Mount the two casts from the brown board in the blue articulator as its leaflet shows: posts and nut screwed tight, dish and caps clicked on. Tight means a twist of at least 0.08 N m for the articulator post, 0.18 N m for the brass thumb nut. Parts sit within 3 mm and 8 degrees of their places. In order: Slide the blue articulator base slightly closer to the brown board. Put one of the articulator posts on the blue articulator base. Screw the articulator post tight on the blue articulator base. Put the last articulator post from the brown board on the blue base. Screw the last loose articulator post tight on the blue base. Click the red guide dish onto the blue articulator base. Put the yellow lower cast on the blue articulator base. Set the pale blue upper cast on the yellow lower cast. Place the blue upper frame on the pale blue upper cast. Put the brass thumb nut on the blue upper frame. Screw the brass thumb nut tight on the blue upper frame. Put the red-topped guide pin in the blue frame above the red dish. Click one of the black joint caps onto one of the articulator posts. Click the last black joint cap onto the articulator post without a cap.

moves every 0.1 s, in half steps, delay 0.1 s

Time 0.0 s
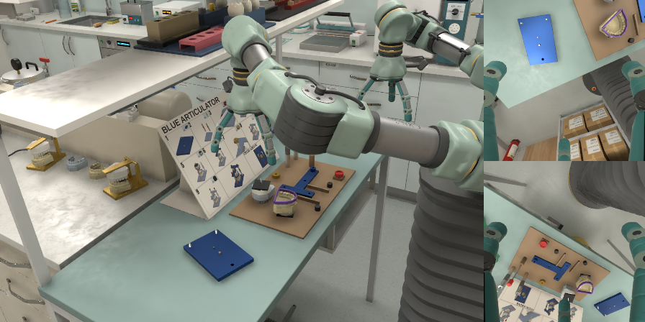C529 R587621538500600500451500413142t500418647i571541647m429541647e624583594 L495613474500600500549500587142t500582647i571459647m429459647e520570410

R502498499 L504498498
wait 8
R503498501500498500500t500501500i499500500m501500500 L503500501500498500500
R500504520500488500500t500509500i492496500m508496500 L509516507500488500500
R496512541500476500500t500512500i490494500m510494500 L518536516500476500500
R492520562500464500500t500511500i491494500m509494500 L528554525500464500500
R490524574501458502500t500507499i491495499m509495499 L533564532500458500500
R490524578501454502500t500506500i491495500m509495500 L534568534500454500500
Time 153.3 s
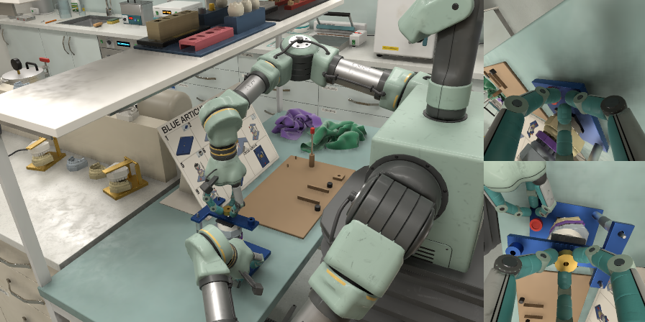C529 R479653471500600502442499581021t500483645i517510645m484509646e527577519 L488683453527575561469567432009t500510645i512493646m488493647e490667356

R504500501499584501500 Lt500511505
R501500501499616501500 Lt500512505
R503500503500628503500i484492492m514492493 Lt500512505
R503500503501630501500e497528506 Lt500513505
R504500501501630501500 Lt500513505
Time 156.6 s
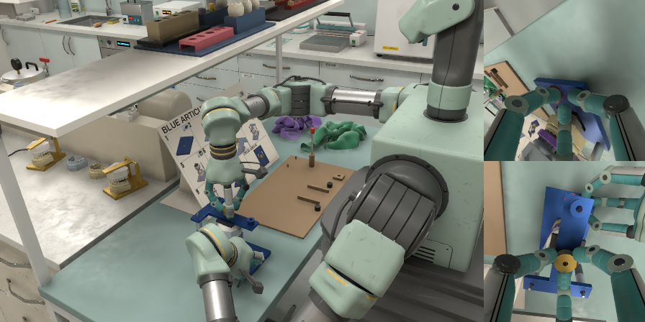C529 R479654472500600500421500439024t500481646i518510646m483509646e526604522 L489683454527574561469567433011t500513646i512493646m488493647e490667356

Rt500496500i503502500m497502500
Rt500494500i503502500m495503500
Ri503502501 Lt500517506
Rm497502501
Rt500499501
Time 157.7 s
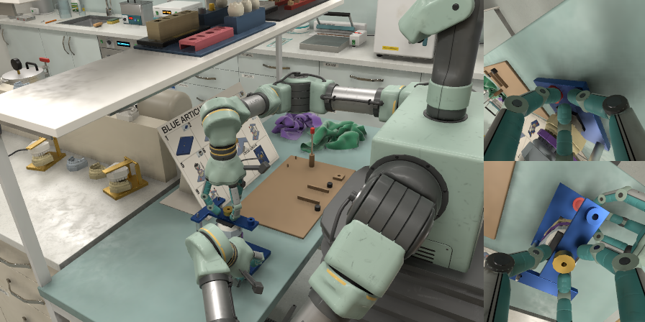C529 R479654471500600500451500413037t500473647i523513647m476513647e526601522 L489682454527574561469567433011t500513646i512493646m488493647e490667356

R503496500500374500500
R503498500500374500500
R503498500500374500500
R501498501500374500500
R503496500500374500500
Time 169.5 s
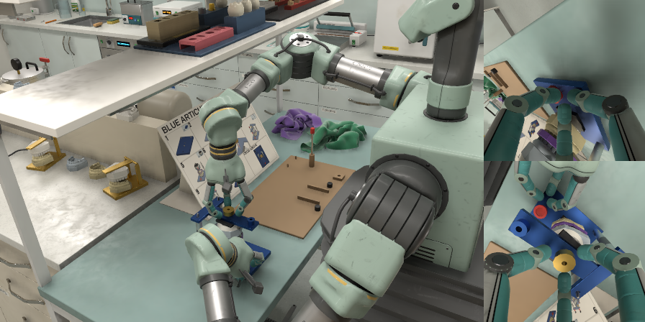C529 R479654471500600500406500534037t500474646i523513646m477513646e527576519 L489683454528574561469567433011t500513646i512493646m488493647e491667357

hold
hold
hold
Rt500504500i496498500m503498500
hold
Rt500504500i496498500
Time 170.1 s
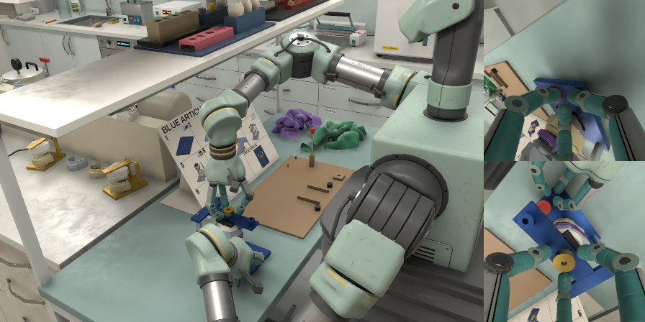C529 R479654471500600500403500523035t500474646i522513646m478513646e527575519 L489683454528574561469567433011t500513646i512493646m488493647e491667357

Rt500504500i496498500m503498500
Ri497498500m503498500
Rt500501499i498499499m502499499
Rt500508496i489493494m510494495
Rt500516492i480488488m519489489
R503496500t500522489i474485482m525486483
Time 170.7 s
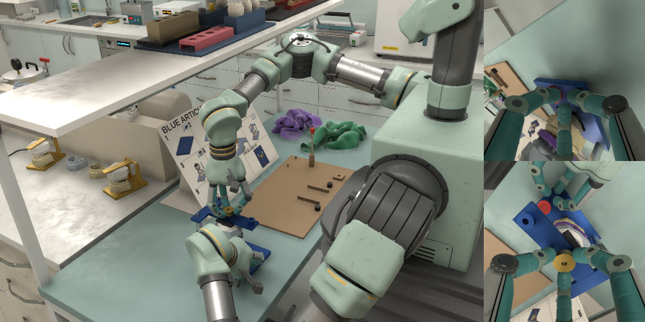C529 R479654471500600500403500523022t500480645i516509645m483509645e527575519 L489683454528574561469567433011t500513646i512493646m488493647e491667357

Rt500522488i473485481m526486482
R503496500500524500500m525487483
R503496500500568500500t500520489i474484482m524487484
R501498501500608500500e500516506
R501498501500626500500t500519490i475485483m523487485
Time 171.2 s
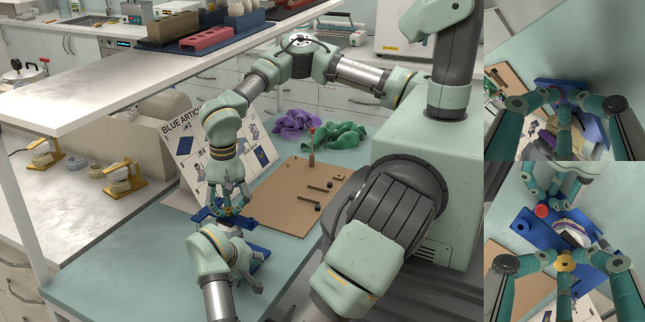C529 R479654471500600500411500545020t500482645i516509645m484509645e527576519 L489683454528574561469567433011t500513646i512493646m488493647e491667357

R503498500499630501500
R503498500500632500500
R503498500500632500500
R501498501500632500500e499524507
R501498501501630501500 Lt500516505
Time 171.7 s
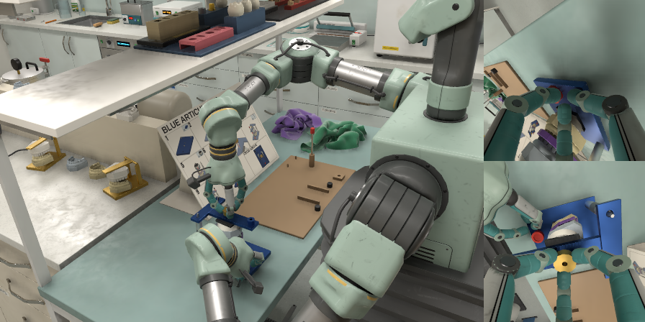C529 R479654471500600500489500599020t500482645i516510645m484508645e527579520 L489683454528574561469567433011t500513646i512493646m488493647e491668357

R503498500500632500500t500518490i476485483m523488485
R503498500500632500500
R503498500500632500500
R501498501500632500500
R501498501500632500500
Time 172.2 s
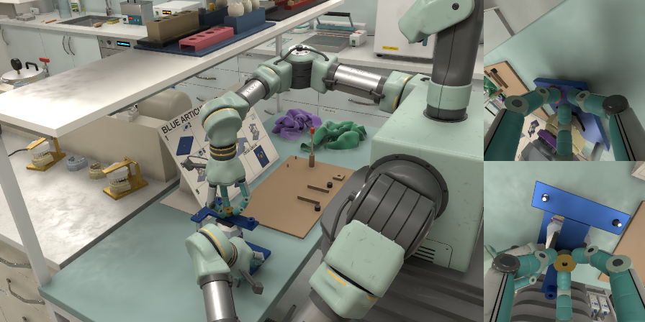C529 R479654471500600500571500570020t500482645i516509645m484509645e527584522 L489683454528574561469567433011t500513646i512493646m488493647e491668357

R501498501500632500500t500519490i475484483m524488485
R503498500500630500500
R503498500500630500500
R504498501500632500500e499534504
R504498501500632500500 Lt500517506
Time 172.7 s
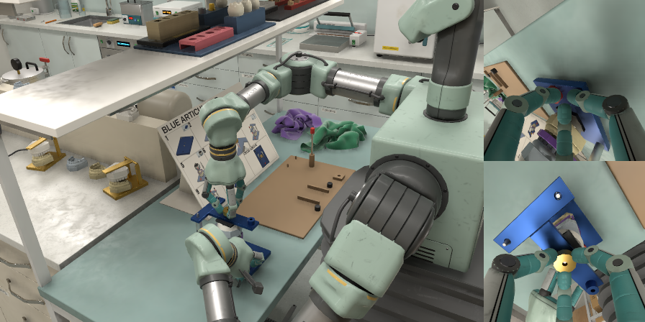C529 R479654471500600500595500468020t500482645i516509645m485509645e527588522 L489683454528574561469567433011t500513646i512493646m488493647e491668357

R503498500500632500500
R503498500500632500500
R503498500500632500500i475485483m523488486
R503498500500632500500
R503498500500630500500
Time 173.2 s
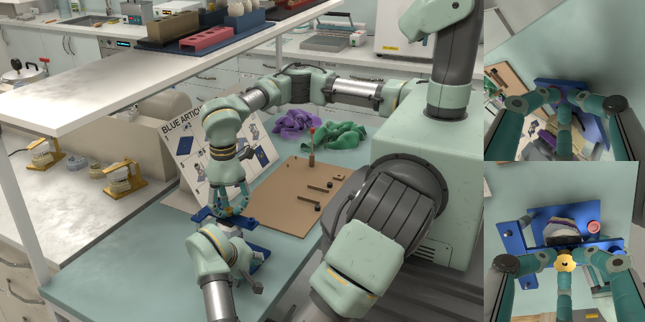C529 R479654471500600500523500403020t500482645i516509645m485509645e527595523 L489683454528574561469567433011t500513646i512493646m488493647e491667356

R503498500500630500500
R503498500500630500500
R503498500500632500500t500518491m522489486
R503498500500632500500
R503498500500608500500
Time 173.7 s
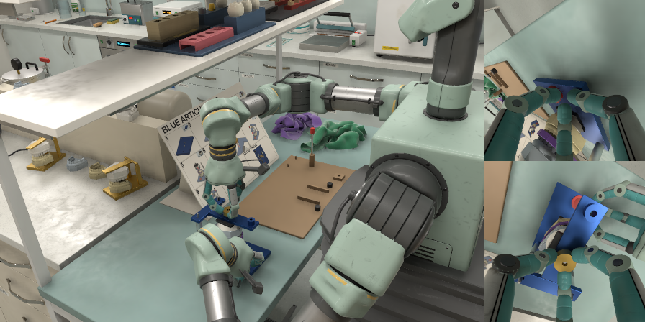C529 R479654471500600500431500428020t500482645i516509645m485509645e527602522 L489683454528574561469567433011t500513646i512493646m488493647e491667356

R503498500500564500500
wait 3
R503498500500500500500t500514493i481489488m517491490
Rt500505498i493496497m506497497
Rt500499500i501500500m499500500
Rt500498500i502501500m498501500
Rt500497500i502501500m498501500
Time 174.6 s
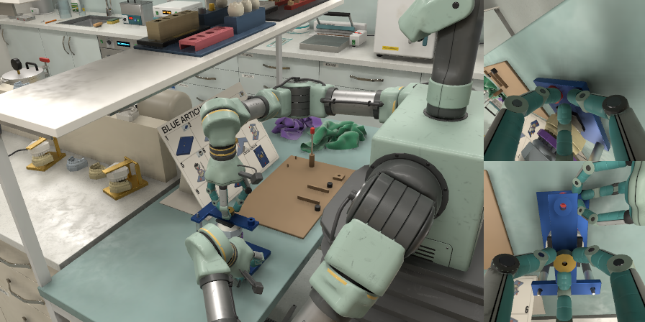C529 R479654471500600500409500459025t500479646i518510646m483510645e526605522 L489683454528574561469567433011t500513646i512493646m488493647e491667356

Rt500496500i503502500m497502500
Rt500494501i505503501m495503501
Ri505503501m495503501
hold
Rt500498500
R501498501500494500500i501501500m499501501
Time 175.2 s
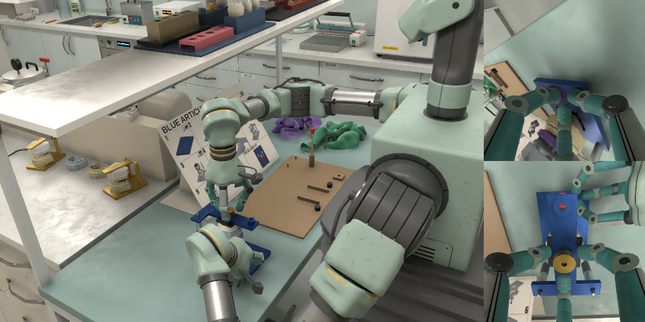C529 R479654471500600500409500459036t500473646i523513646m478513646e526605522 L489683454528574561469567433011t500513646i512493646m488493647e491667357

R501498501500456500500e499498499
R501498501500412500500
R503498500500380500500
R501498501499370501500
R503496500499370501500
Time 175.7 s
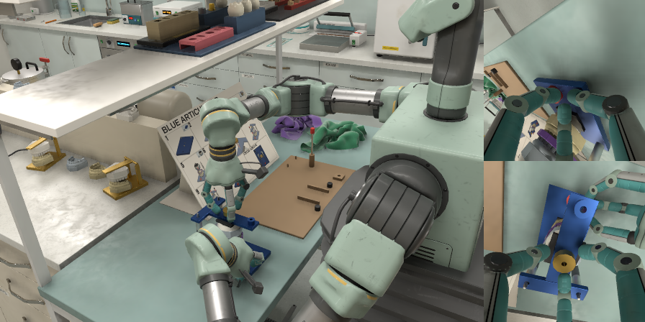C529 R479654471500600500433501426040t500472646i524514647m476514647e526603522 L489683454528574561469567433011t500513646i512493646m488493647e491667357

R503498500500368500500
R503496500500368500500
R501498501500368500500
R501498501500370500500
R503498500500370500500
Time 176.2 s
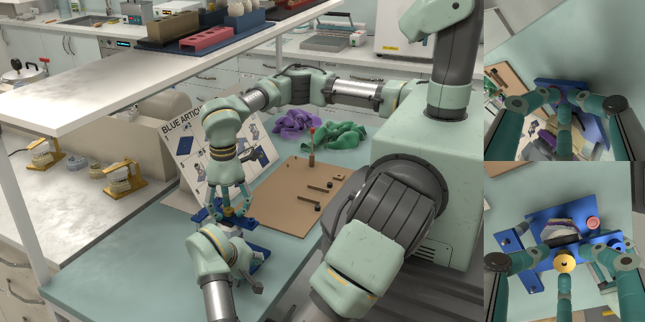C529 R479654471500600500527500404040t500472646i524514647m476514647e527595523 L489683454528574561469567433011t500513646i512493646m488493647e491667357

R503496500500368500500 Lt500516506
R503496500500368500500
R501496501500368500500
R503498500500368500500e501486499
R503498500500368500500
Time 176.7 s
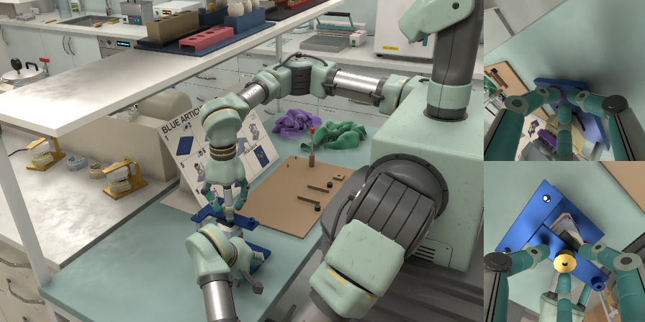C529 R479654471500600501596500471040t500472646i524514647m476514647e527588522 L489683454528574561469567433011t500513646i512493646m488493647e491667357

R504498501500368500500
R503498503500370500500 Lt500517506
R501496501499370499500
R503498500499368499500
R503496500500368500500
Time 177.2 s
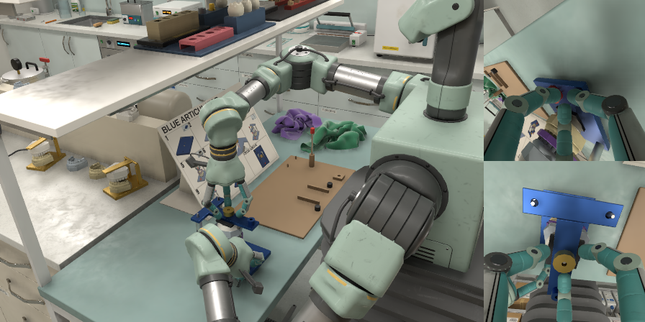C529 R479654471500600500576500565040t500472646i524514647m476514647e527584521 L489683454527574561469567433011t500513646i512493646m488493647e491667357

R501498501499368501500
R501498501499368501500
R501498501500368500500
R503496500500368500500
R503498500500368500500
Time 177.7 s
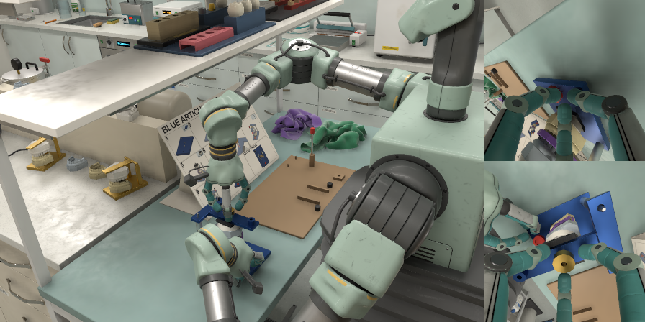C529 R479654471500600500495500600040t500472646i524514647m476514647e527579520 L489682454527574561469567433011t500513646i512493646m488493647e491667357

R503498500500370500500
R501498501500370500500
R503498500500376500500
R503498500500412500500
hold
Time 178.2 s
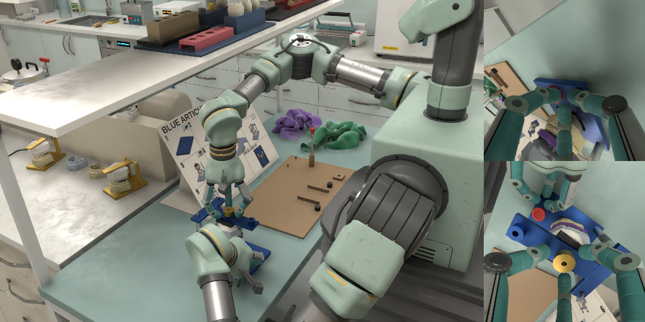C529 R479654471500600500413500549040t500472646i524514647m476514647e527576519 L489682454527574561469567433011t500513646i512493646m488493647e491667357

R503498503500488500500
hold
Lt500517505
Rt500503500i497498500m504498500
Rt500504500i496497500m505497500
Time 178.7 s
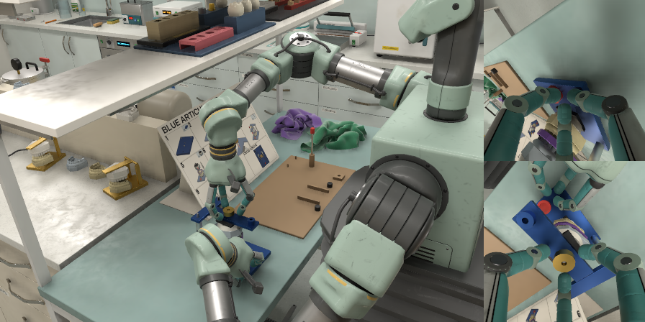C529 R479654471500600500402500522040t500472646i524514647m476514647e527575519 L489682454528574561469567433011t500513646i512493646m488493647e491667357

Rt500504500m505497500
Rt500504500i496497500m505497500
Rt500504500i496498500
Rt500504500
Rt500502499i496498498m505497497
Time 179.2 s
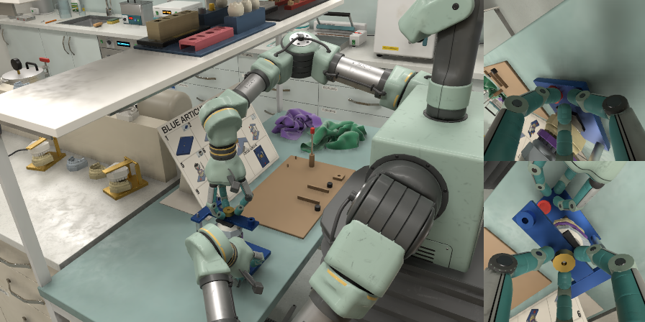C529 R479654471500600500403500522027t500478646i519511647m482510647e527575519 L489683454528574561469567433011t500513646i512493646m488493647e491668357

Rt500507496i489494494m512493493
R503498500500508500500t500509496i487493493m514492492
R503498500500544500500t500510496i486492493m515491492 Lt500516506
R503498500500588500500t500513494i483490490m519489489
R503498500500620500500i482490490e499520507
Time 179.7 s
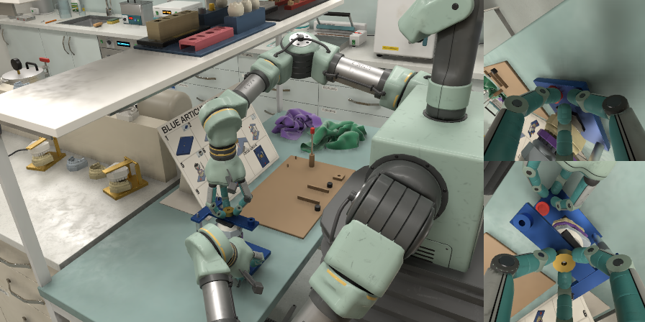C529 R479654471500600500404500529022t500480645i516509645m484509646e527576519 L489683454528574561469567433011t500513646i512493646m488493647e491668357

R503498500500630500500
R501498499500630500500t500515493i480490488m520488488
R501498499500630500500t500516492i478488486m522487486
R501498499500632500500t500518490i475487484m524485484
R503498500501632501500m524486484
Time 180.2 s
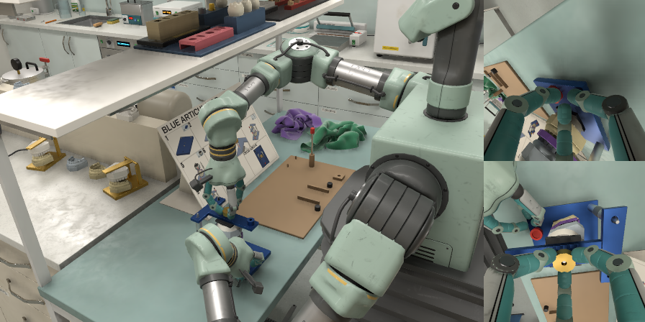C529 R479654471501600500478500597021t500481645i516509645m485509645e527579520 L489683454527574561469567433011t500513646i512493646m488493647e491667356

R501498501501632501500t500518491i476488485
R501498501501632501500t500518491i475487484
R501498501499632501500t500519490i474486483m525485483
R503498500500632500500
R503498500500632500500t500518490e500532508
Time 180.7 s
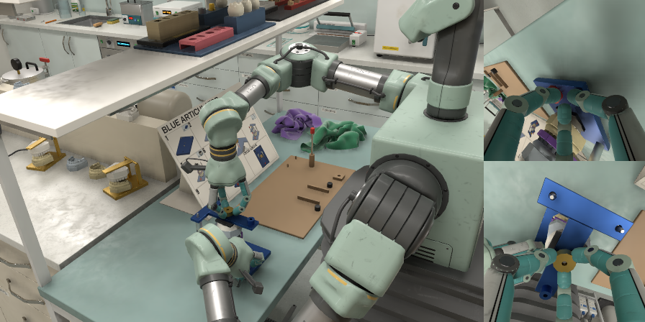C529 R479654471500600500563500578020t500481645i516509645m485509645e527582521 L489683454527574561469567433011t500513646i512493646m488493647e491667357

R501498501500632500500
R501498501500632500500
R501498501500630500500 Lt500516505
R503498500500630500500
R503498500500632500500
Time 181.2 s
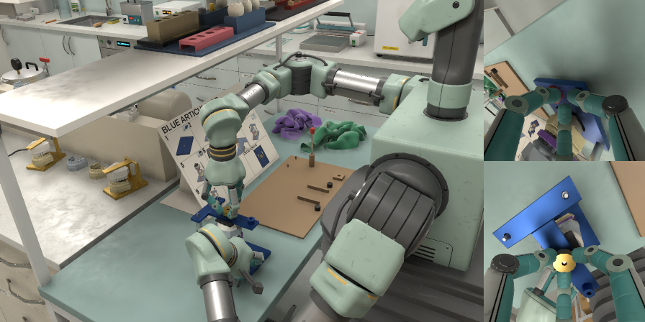C529 R479654471500600500599500488020t500481645i516509645m485508645e527588522 L489683454528574561469567433011t500513646i512493646m488493647e491667356

R504498501500632500500
R501498501500632500500
R503498500500630500500
R503498500500632500500t500519490m526487483
R503498500501632499500
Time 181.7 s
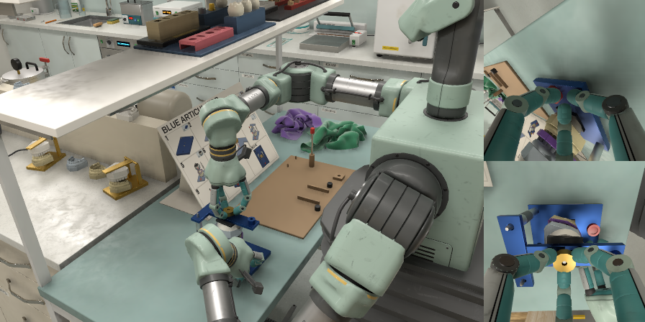C529 R479654471500600500534500406020t500481645i516509645m485508645e527594523 L489683454528574561469567433011t500513646i512493646m488493647e491667356

R504498501501632499500 Lt500517506
R503498500500630500500
R504498501500630500500
R504498501500632500500e500540497
R503498500500624500500
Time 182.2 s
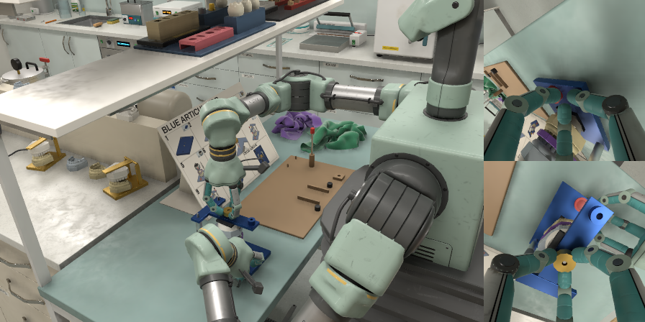C529 R479654471500600500448500415020t500481645i516509645m485509645e527601523 L489683454528574561469567433011t500513646i512493646m488493647e491667356

R503498500500588500500
R503498500
Rt500516492i476488485m522487486
Rt500512494i481491489m517490490
hold
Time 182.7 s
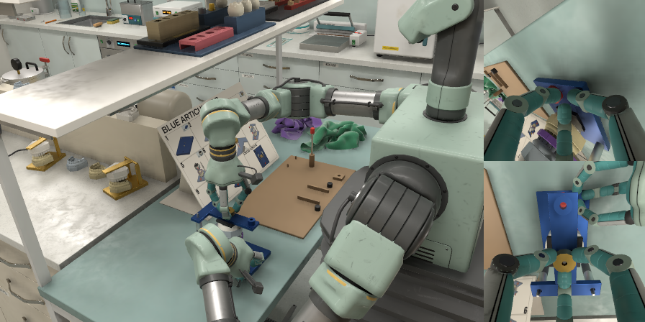C529 R479655471500600500409500459020t500481645i516509645m485509645e527606522 L489683454528574561469567433011t500513646i512493646m488493647e491668357

Rt500509496i486493493m514493493
Rt500503499i495497498m505497498
Rt500499500i501500500m499500500
Rt500498500i502501500m499501500
Rt500497500i502502500m498501500
Rt500497500i503502500m497501500
hold
Rt500500499
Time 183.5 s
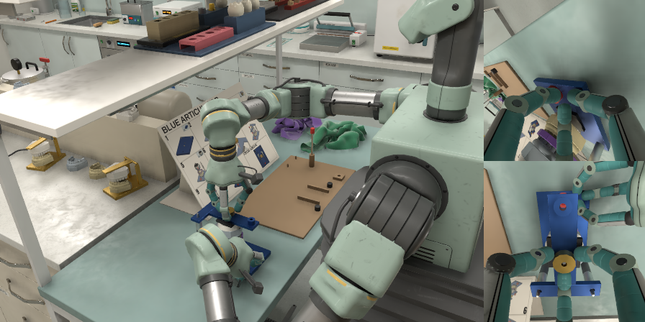C529 R479655471500600500409500458029t500477645i520511646m481511646e527606522 L489683454527574561469567433011t500513646i512493646m488493647e491668357

Rt500499500i502501500m497502500
Rt500498501i502502501m496502500
R501498501500494500500t500497502i502502501
R503498500500456500500t500497501m498502500 Lt500517505
R503498500500412500500i501501500
R503496500500380500500i501500500
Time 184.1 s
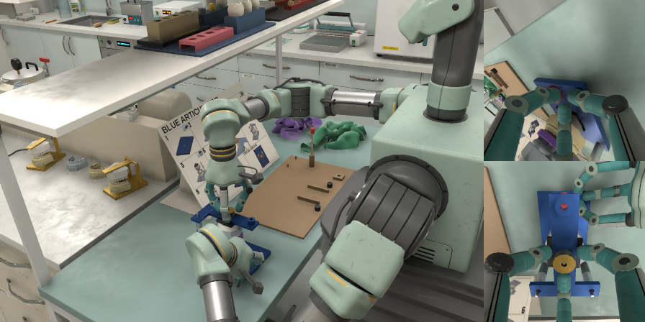C529 R479655471500600500412500452037t500474646i523513646m477513646e526605522 L489683454528574561469567433011t500513646i512493646m488493647e491668357

R501496501500372500500i501500500
R501496501500370500500
R501498501500370500500
R503498500499368501500
R503498500499368501500
